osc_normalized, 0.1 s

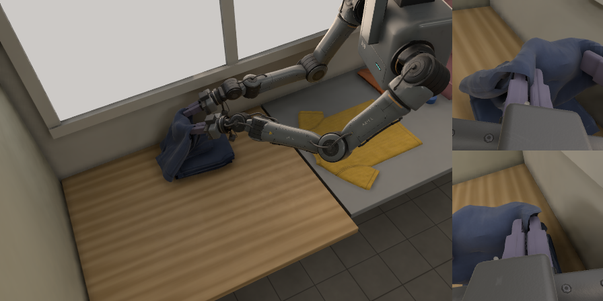R 757 -165 210, 94 7 -32, 8 -100 0, 7. L 741 -57 210, 87 -36 -32, -38 -92 0, 6. Base. Camera 687 1156 1355, -4 -68 -73, -99 15 -9

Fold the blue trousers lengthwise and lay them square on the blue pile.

[-0.050, -0.007, -0.041, 0.000, 0.001, 0.020, 0.86, -0.049, -0.012, -0.041, 0.000, 0.000, 0.012, 0.90, 0.000, 0.000, 0.000]
